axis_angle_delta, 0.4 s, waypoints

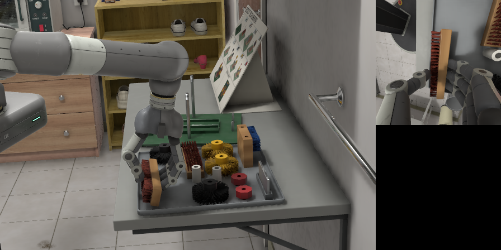R 508 51 63, -18 -8 -98, 86 48 -20, 33, tips 0 -29 175, 30 27 178, 0 27 178, -30 27 178. Camera 1124 -1166 690, -37 86 -35, 93 37 -5

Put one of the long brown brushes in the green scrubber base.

position: 0.2 0.2 -0.2; rotation: -0.48 0.87 -0.09 17.3; gripper: 1.8; thumb: 0.0 1.7 -0.5; index: 0.0 -0.9 -0.2; middle: 0.0 -1.0 -0.2; ring: 0.0 -0.9 -0.2
